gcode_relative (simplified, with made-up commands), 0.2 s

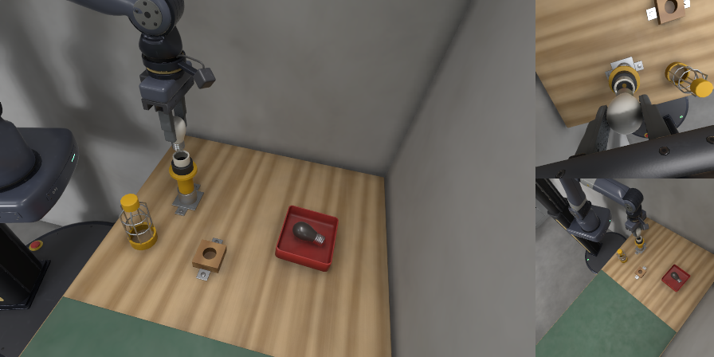R 496 -61 218, -1 0 -100, -30 -95 0, 38. Camera 614 -573 604, 10 69 -72, 99 -7 7

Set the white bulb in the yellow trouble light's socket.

G91 G1 X-0.3 Y-0.4 Z-7.2 A0.0 B0.0 C0.0 S33.5
